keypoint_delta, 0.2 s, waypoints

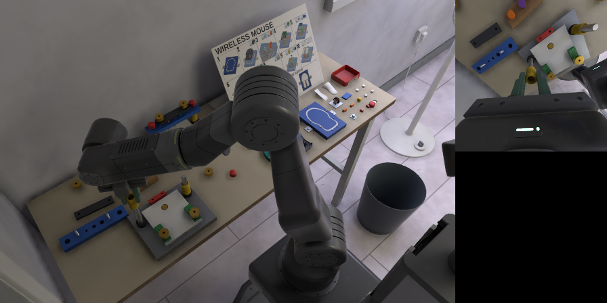R -265 789 496, 0 100 0, 99 0 15, 23. Base. Camera 945, -2 77 63, 100 2 0

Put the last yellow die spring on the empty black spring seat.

R499506500521499503478500497 B500500500
